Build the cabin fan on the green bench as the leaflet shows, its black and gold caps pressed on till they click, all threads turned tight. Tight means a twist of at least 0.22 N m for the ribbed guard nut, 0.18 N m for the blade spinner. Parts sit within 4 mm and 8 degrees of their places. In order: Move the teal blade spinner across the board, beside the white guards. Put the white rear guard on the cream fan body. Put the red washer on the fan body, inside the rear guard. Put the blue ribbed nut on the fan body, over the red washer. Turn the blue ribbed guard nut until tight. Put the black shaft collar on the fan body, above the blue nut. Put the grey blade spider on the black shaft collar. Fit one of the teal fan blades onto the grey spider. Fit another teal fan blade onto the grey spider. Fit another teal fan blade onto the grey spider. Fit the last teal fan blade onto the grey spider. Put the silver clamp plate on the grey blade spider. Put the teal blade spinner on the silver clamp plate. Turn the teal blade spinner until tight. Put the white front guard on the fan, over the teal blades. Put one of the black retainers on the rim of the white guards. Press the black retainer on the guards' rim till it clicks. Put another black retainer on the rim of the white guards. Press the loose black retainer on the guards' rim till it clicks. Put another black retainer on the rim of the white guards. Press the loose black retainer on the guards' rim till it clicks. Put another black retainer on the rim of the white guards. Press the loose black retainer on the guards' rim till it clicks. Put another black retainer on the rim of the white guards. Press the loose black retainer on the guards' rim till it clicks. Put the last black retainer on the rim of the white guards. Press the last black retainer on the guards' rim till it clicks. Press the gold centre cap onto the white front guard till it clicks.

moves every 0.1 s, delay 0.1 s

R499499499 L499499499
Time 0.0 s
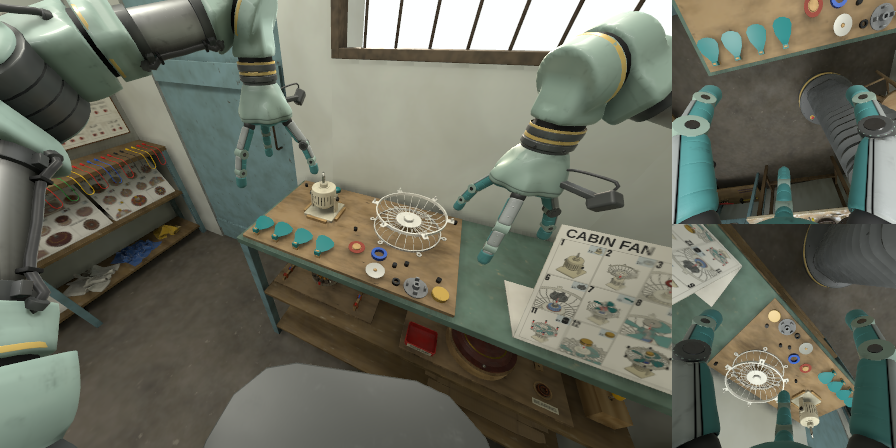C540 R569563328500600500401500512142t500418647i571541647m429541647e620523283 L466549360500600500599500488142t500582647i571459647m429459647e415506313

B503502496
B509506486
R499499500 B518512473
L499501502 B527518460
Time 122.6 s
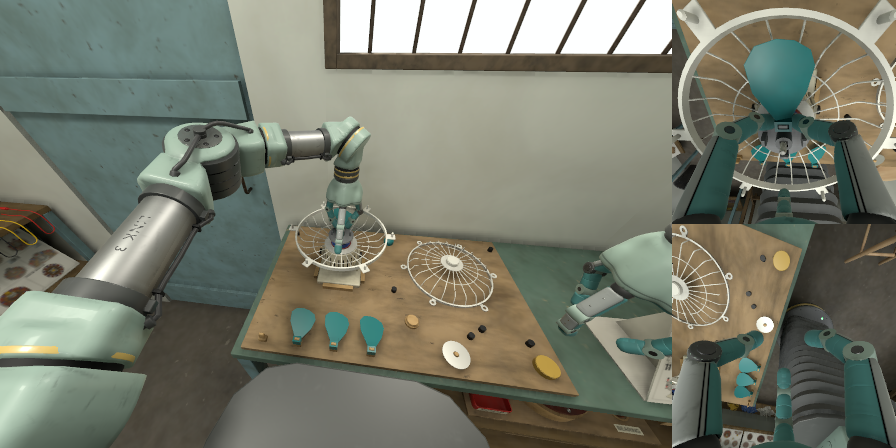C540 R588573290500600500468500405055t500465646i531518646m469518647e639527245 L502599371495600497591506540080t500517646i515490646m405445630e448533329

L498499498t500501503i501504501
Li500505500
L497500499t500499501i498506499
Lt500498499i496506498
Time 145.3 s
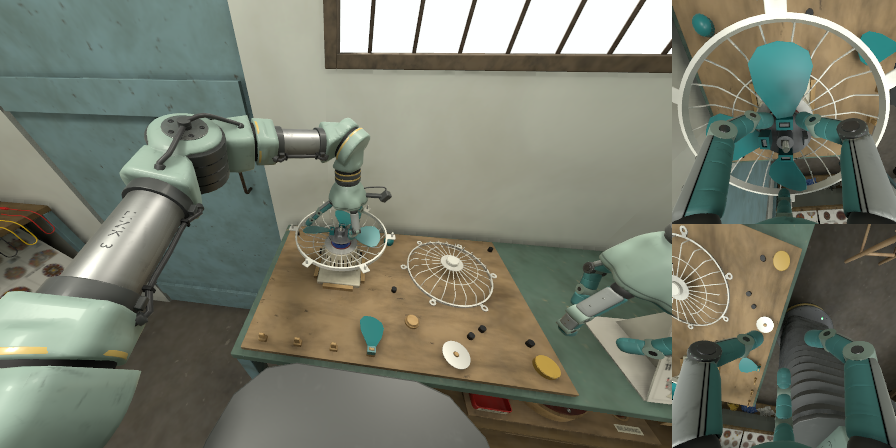C540 R588573290500600500468500405055t500465646i531518646m469518647e639527245 L506599365504600497534496406090t500526644i519487646m405445630e444530329

Lt500508502i508496501
Li508496501
hold
Li503499500
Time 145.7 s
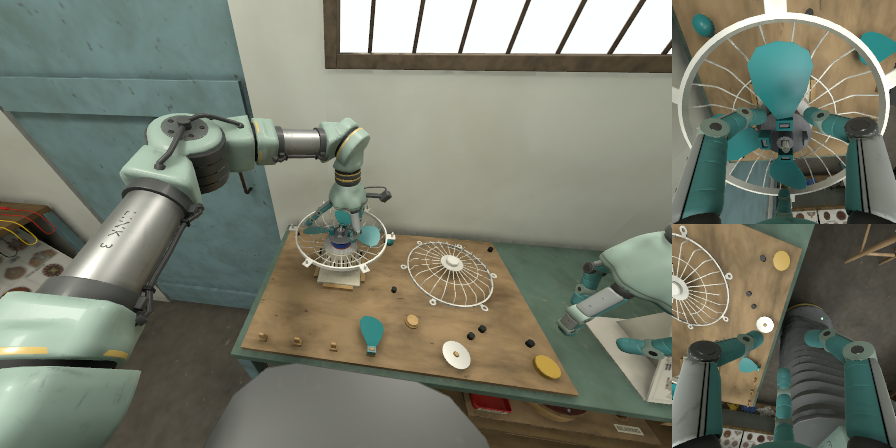C540 R588573290500600500468500405055t500465646i531518646m469518647e639527245 L506599365504600497534496406101t500534646i528483647m405445630e444530329

hold
hold
L499484498500499500500
L499470496500497500500
L501462486500492501500
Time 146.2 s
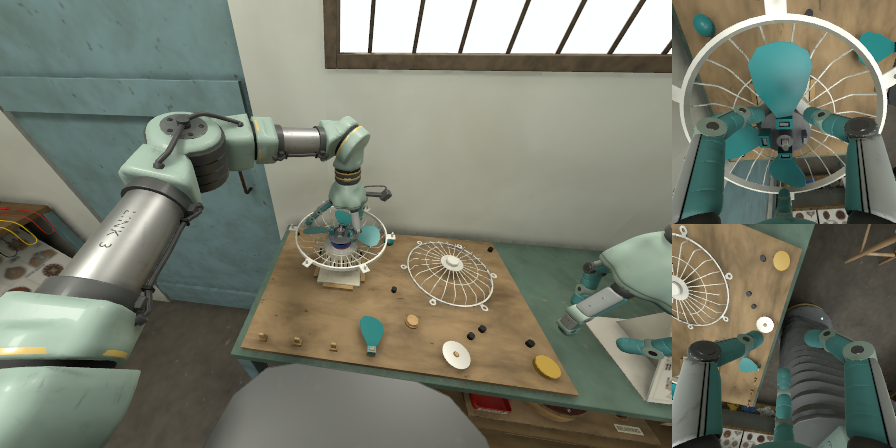C540 R588573290500600500468500405055t500465646i531518646m469518647e639527244 L506596365504600497534496406102t500534646i529483647m405445630e444529328

L504466472500486501500
L507473456501479502500
L509479445501474502500
L510486437500470503500
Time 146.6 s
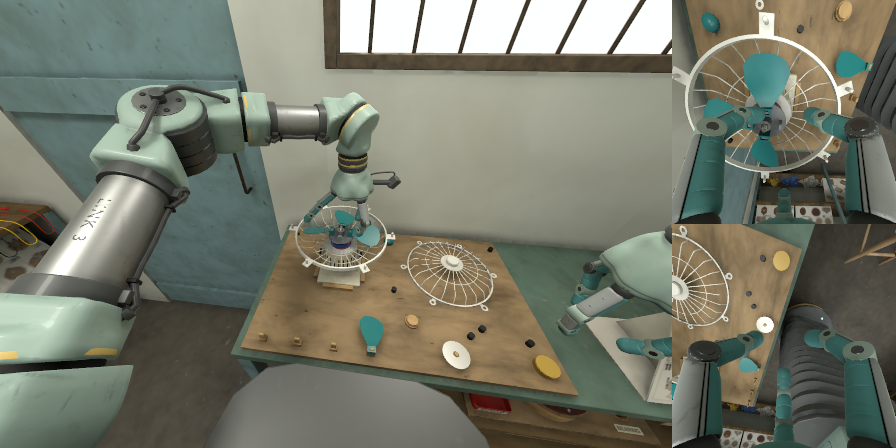C540 R588573290500600500468500405055t500465646i531518646m469518647e639527245 L508585353502600499554498416102t500534646i529483647m405445630e442520325

L510492434499468503500
L511499434499466503500
L511505434499464503500
L511513436498463503500e515510504
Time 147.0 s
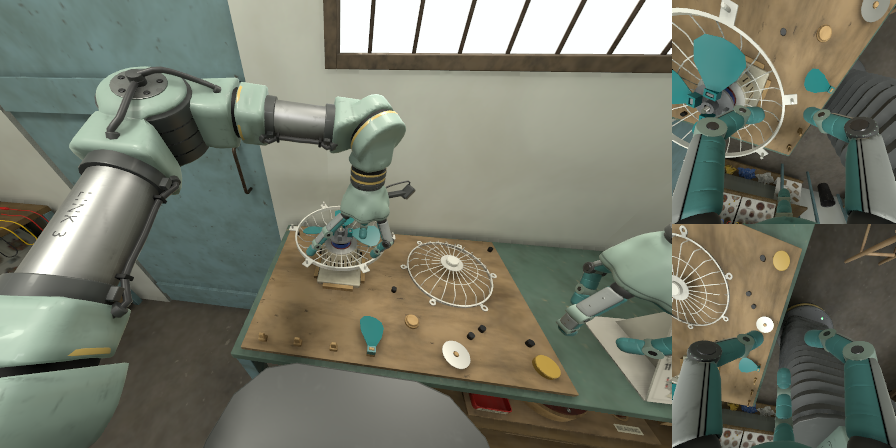C540 R588573290500600500468500405055t500465646i531518646m469518647e639527245 L512584331499600499582500443102t500534646i529483647m405445630e443516324

L510521438498462502500e517519507
L508531444498462502500
L507540450498463502500
L506549460497464502500
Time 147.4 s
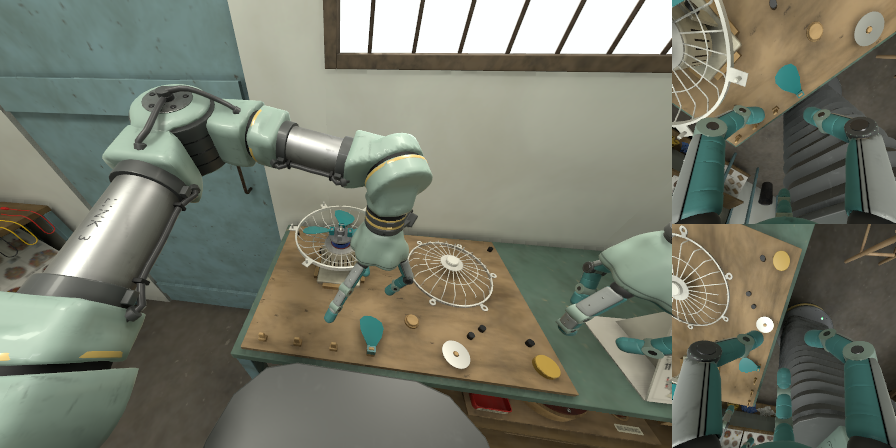C540 R588573290500600500468500405055t500465646i531518646m469518647e639527245 L516593312497600496599502483102t500534646i529483647m405445630e449524327

L505555468497465502500
L503560477497467501500
L501561484497470501500
L500557490498475501500
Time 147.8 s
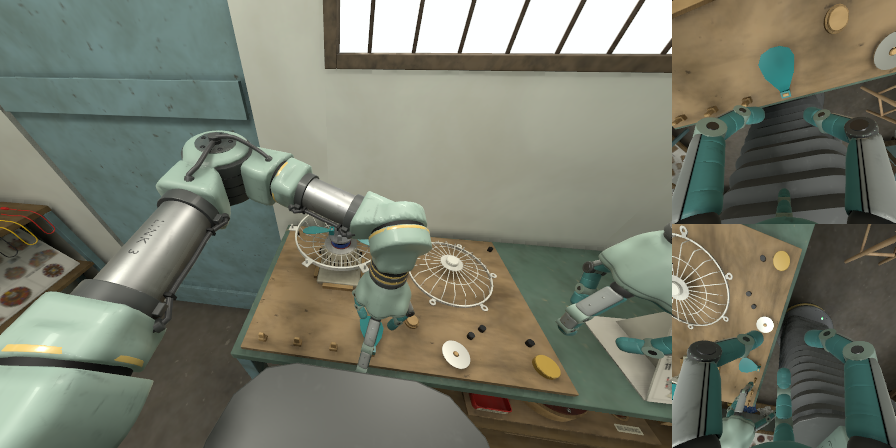C540 R587573290500600500468500405055t500465646i531518646m469518647e639527245 L518611303497600492598504518102t500534646i529483647m405445630e454536330

L499549494498480500500
L499532496499488500500
L499516498500494500500
hold
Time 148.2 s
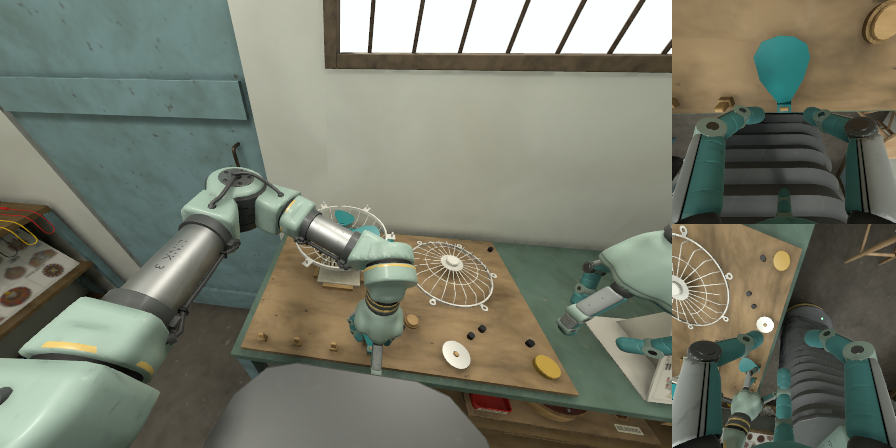C540 R587573290500600500468500405055t500465646i531518646m469518647e639527245 L518627301499599489592506539102t500534646i529483647m405445630e455552331

hold
hold
L499505500
L499512500500500499500
L499518500
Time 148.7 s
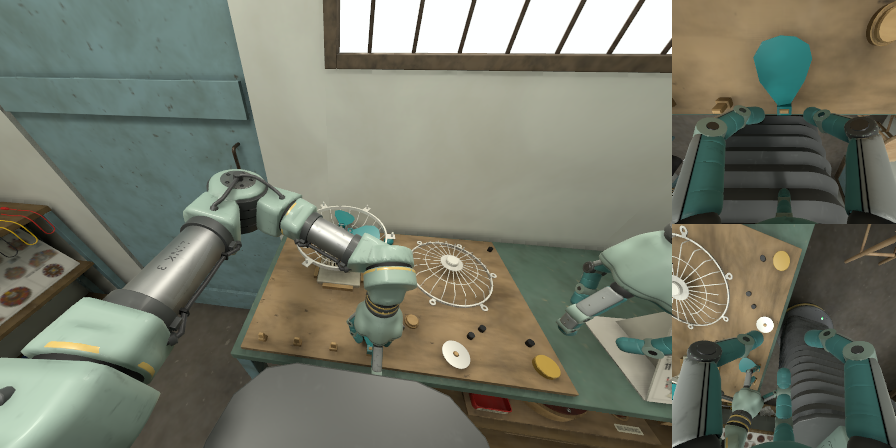C540 R587573290500600500468500405055t500465646i531518646m469518647e639527245 L518628302498599490592506539102t500534646i529483647m405445630e455553331

L499518499
L499513499
hold
hold
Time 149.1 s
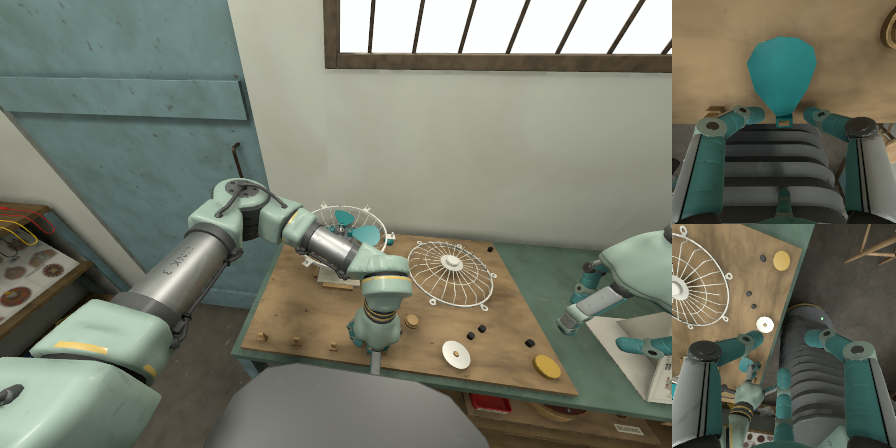C540 R587573290500600500468500405055t500465646i531518646m469518647e639527245 L518634302499599489592505539102t500534646i529483647m405445630e455557331

hold
hold
Lt500492502i495503502
hold
Lt500491501i494503501
